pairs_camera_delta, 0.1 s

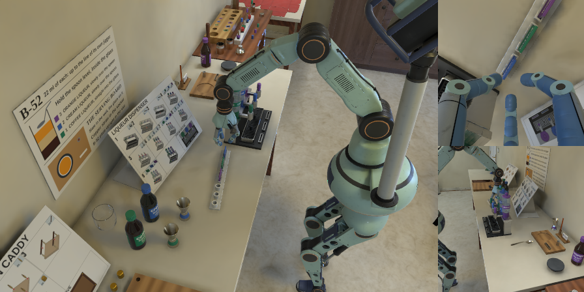R 21 -26 1491, 0 73 68, -99 -10 11, 31, tips 0 -23 146, 21 12 146, -20 12 146. Base. Camera 1094, 0 -73 -68

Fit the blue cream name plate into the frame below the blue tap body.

position x=+1 y=+4 z=+4 rotation rx=+0.0 ry=-0.1 rz=+0.1 grip=-1 thumb thumb_x=+0 thumb_y=+0 thumb_z=+0 index index_x=+0 index_y=+0 index_z=+0 middle middle_x=+0 middle_y=+0 middle_z=+0
